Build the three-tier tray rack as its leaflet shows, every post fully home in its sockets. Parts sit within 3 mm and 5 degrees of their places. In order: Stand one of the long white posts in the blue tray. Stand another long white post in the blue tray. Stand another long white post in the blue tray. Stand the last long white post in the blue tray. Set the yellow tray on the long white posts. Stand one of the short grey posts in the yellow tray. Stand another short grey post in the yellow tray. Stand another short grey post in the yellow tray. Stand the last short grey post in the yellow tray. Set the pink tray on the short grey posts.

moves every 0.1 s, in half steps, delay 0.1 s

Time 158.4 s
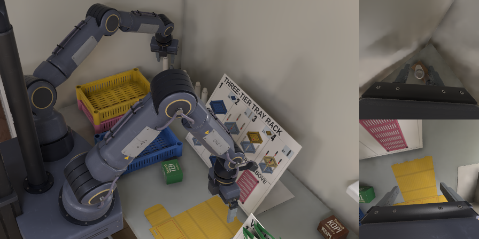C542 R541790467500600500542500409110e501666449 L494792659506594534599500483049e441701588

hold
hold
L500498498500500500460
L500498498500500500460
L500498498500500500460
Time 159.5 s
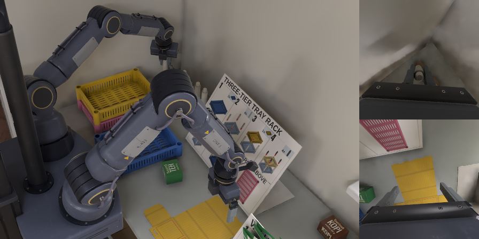C542 R541790467500600500542500409110e501666449 L493793659506594534599500483022e442702588

L495448497
L485424480500502500500
L470416460500504500500
L459416439500508500500
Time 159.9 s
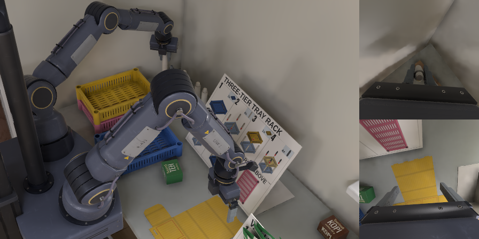C542 R541790467500600500542500409110e501666449 L492782657506594534598500482022e437691585

L453428424500510500500
L452440414500512500500
L455448407498510500500
L459454405498510502500
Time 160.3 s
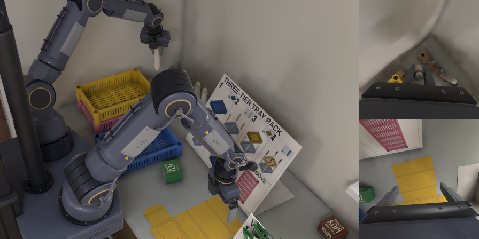C542 R541790467500600500542500409110e501666449 L483768641509594534597499475021e426671574

L460458400498512502500e441440451
L464464398500512502500e439448454
L469468393500512500500
L473472389500510500500
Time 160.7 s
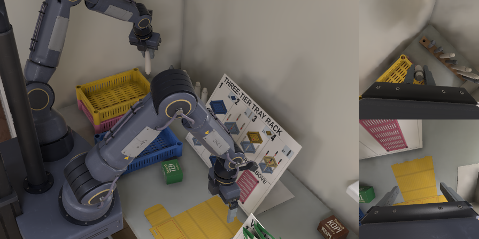C542 R541790467500600500542500409110e501666449 L475760621511594533594500467021e413660564

L475476388498510500500
L479482390498512502500
L481488390498512502500
L482492385500512500500
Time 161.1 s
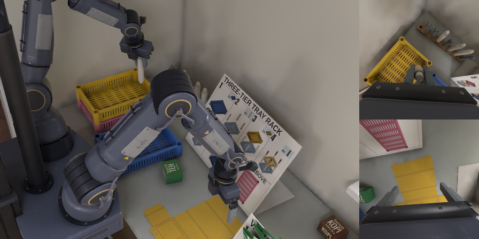C542 R541790467500600500542500409110e501666449 L471755595514594531591500459021e402654555

L483494387500510500500
L485498387500512500500
L485502387498512500500
L485508387498512500500
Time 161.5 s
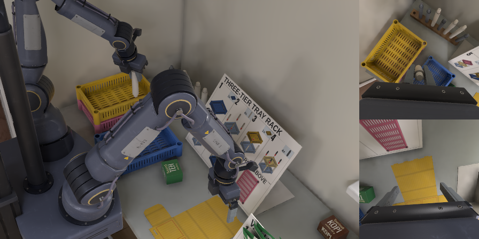C542 R541790467500600500542500409110e501666449 L468755575517594531588500452021e395652551

L483510387498510500500
L481514390500510500500
L481516390500512500500
L479520388500512500500
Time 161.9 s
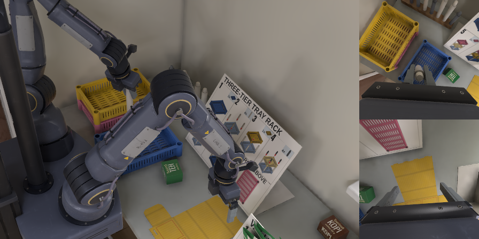C542 R541790467500600500542500409110e501666449 L465757552519594529584500446022e396651547

L477522392498512500500
L475526392498512500500
L472528395498512502500
L470532401
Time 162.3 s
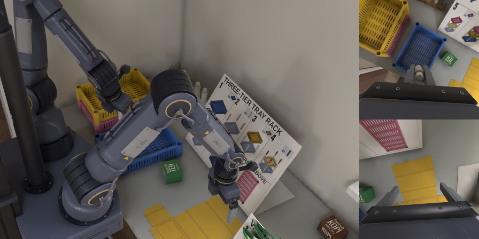C542 R541790467500600500542500409110e501666449 L460762530522594528579500439022e402650540

L472534415498506500500
L481536446
L491534479
L495524497
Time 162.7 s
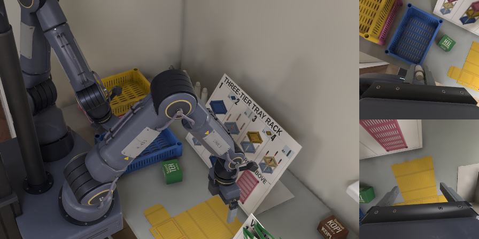C542 R541790467500600500542500409110e501666449 L456769516522594527577500436021e411650531

hold
hold
hold
hold
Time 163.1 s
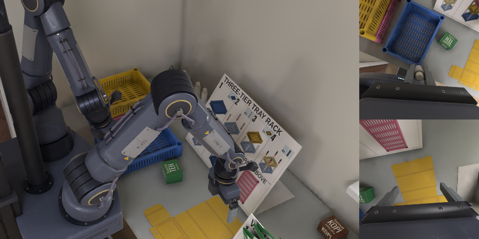C542 R541790467500600500542500409110e501666449 L456771516522594526577500436022e412651530

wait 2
L498500502
hold
L498500500
hold
L498502500
L500520502
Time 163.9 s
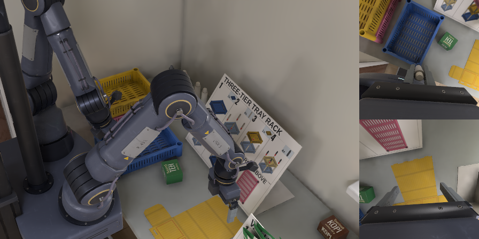C542 R541790467500600500542500409110e501666449 L456771516522594526577500436022e412651530

L500540502
L500548500
L498542500
L498538500
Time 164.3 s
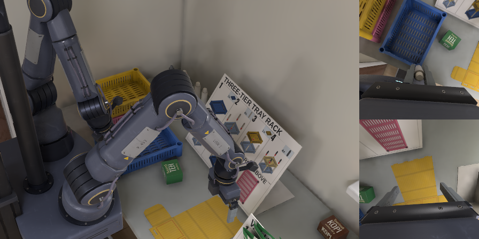C542 R541790467500600500542500409110e501666449 L456780516522594526577500436021e420653522

L498534500
L498522500
hold
hold
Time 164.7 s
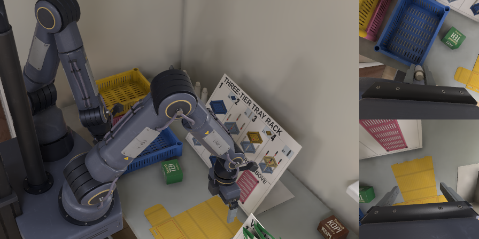C542 R541790467500600500542500409110e501666449 L456784516522594527577500436022e424655517

hold
L498506500500500500523
hold
hold
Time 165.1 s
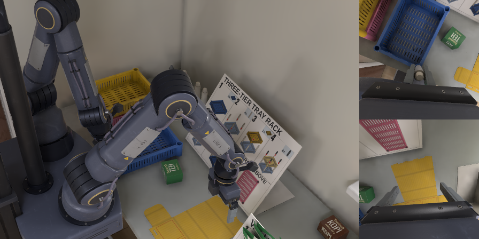C542 R541790467500600500542500409110e501666449 L456784516522594527577500436021e424655517

hold
hold
hold
hold
hold
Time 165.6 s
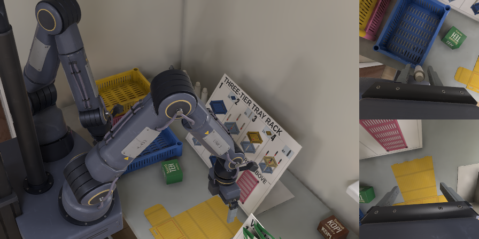C542 R541790467500600500542500409110e501666449 L456785516522594526577500436045e424655516

L498468500
L499438504
L507422521500502500500
L520424542500506500500
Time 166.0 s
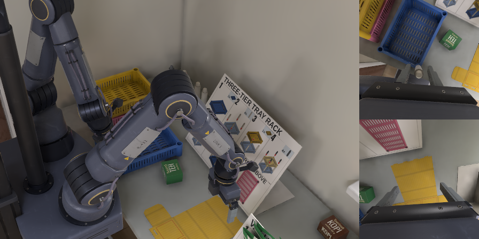C542 R541790467500600500542500409110e501666449 L457775517522594526576500436045e415651528

L535436566500516500500
L544450583500528500503
L547460595500534500500
L549466594500534500500
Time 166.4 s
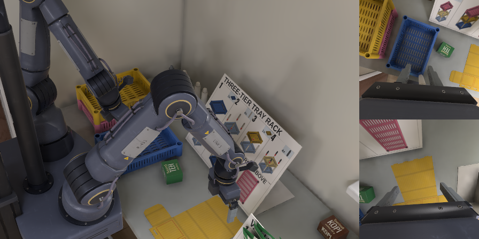C542 R541790467500600500542500409110e501666449 L467763535527594521563499422048e402651544

L549470594502534500500
L551474596502536500500
L549478594502536498500
L549480594502536498500
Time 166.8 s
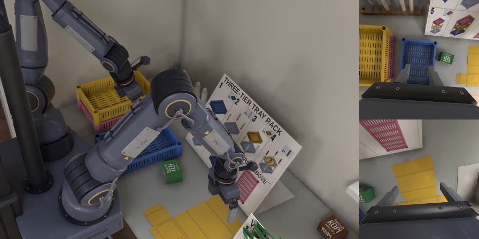C542 R541790467500600500542500409110e501666449 L476758553530594514544499410048e399653552

L549484596502536500500
L552488598502536500503
L552494598500536500500
L549496594500536500500
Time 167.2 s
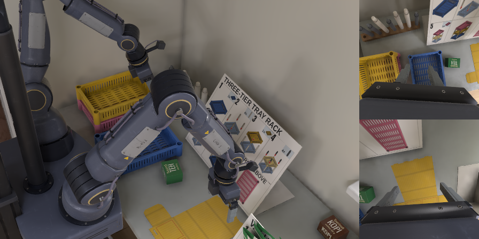C542 R541790467500600500542500409110e501666449 L487756573533594507521499402048e403656561

L549500596502536500500
L549504596502536498500
L549508594502536498500
L549512596500536498500
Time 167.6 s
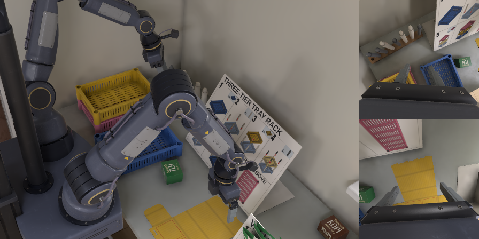C542 R541790467500600500542500409110e501666449 L497757593534594498496500400051e411665573

L549516596500534500500
L547520595502534500500
L549524592502534498500
L547528593502534498500
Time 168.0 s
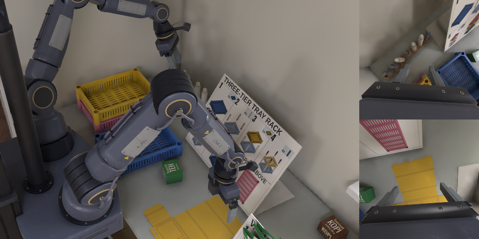C542 R541790467500600500542500409110e501666449 L508761613532594490471499404051e422681586

L542534585502526498500
L536538572502516498500
L522542541
L508538515502502500500
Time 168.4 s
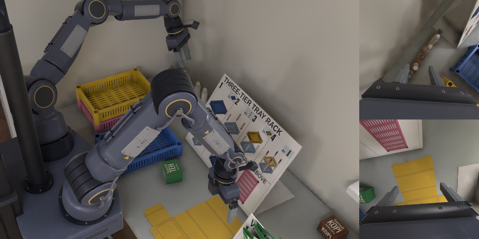C542 R541790467500600500542500409110e501666449 L515770627531594485458499409051e432698593

L500524502
hold
hold
hold
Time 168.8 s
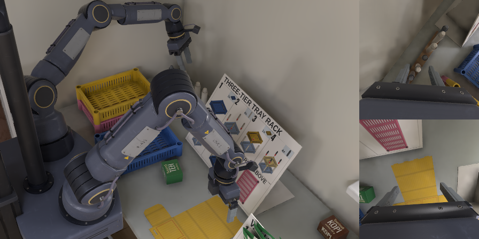C542 R541790467500600500542500409110e501666449 L515773628531594486458500409051e433700593

hold
L498498498
L498512498
L500534498
L502558498
L500570500
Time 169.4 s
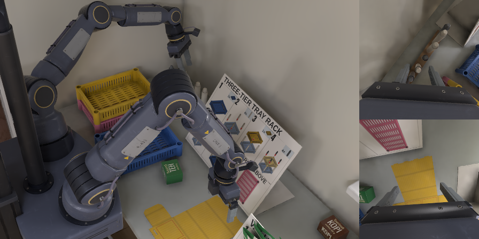C542 R541790467500600500542500409110e501666449 L515779627531594486458500409051e434703594

L498568500
L498560498
L500540498
L498520498
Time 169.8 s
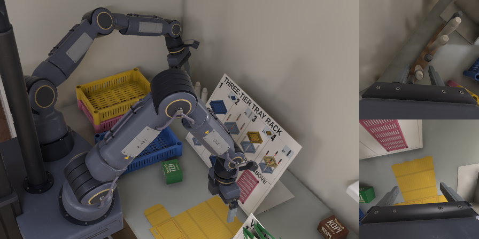C542 R541790467500600500542500409110e501666449 L515792627531594486458500409051e435709596

hold
hold
L498496500500500500460
L500498500500500500460
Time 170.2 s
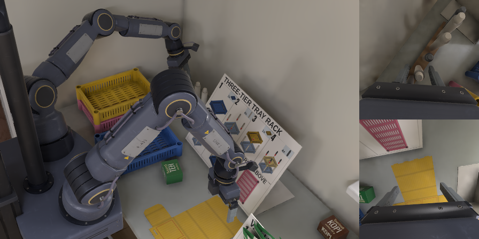C542 R541790467500600500542500409110e501666449 L515792628531594486458500409051e435709596

L500498498500500500460
L499498496500500500460
L498498498500500500468
hold
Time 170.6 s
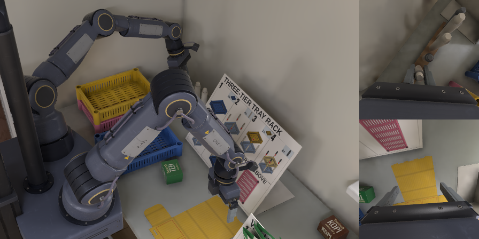C542 R541790467500600500542500409110e501666449 L515792628531594486458500409022e436710596

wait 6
L498498498
hold
hold
L497474496
L493448491
L473428467500508498500
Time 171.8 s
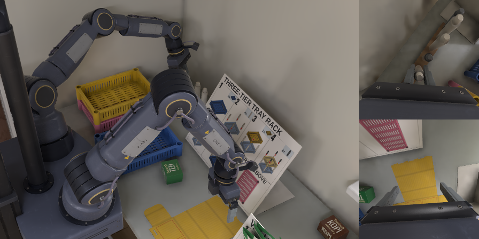C542 R541790467500600500542500409110e501666449 L515788627531594486458500409021e434706595

L452428440500518500500
L439428425500524500500
L439430421498530500500
L437428420498532500500
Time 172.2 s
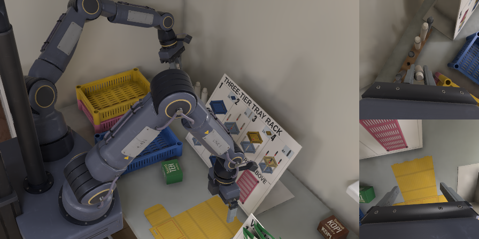C542 R541790467500600500542500409110e501666449 L505773614529594482445501417021e422689592

L436432418498534502500
L430442417498534502500
L424458417498532500500
L416476417500532500500
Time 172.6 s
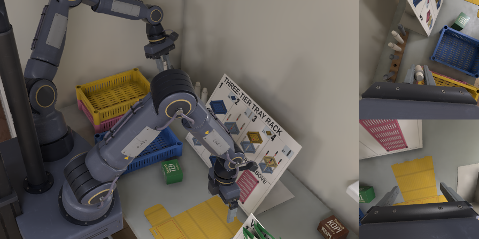C542 R541790467500600500542500409110e501666449 L491762597524594475427500432021e409675586

L412494419500532500500
L406504418498534500500
L406510420498534500500
L407510424498532502500
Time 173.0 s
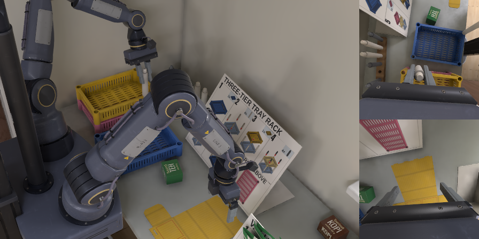C542 R541790467500600500542500409110e501666449 L473762581518594470413501450021e397667580

L407510424500532502500
L405510422500534500500
L404510420500534500500
L405510422498532500500
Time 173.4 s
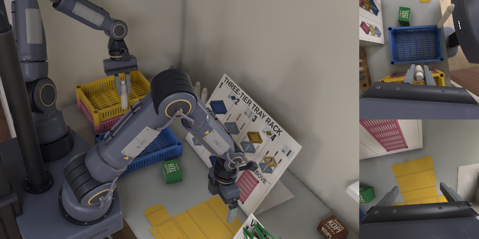C542 R541790467500600500542500409110e501666449 L454764565510594468404501471021e387661571

L409510424498530502500
L413510427498526502500
L425512438500520500500
L450522458
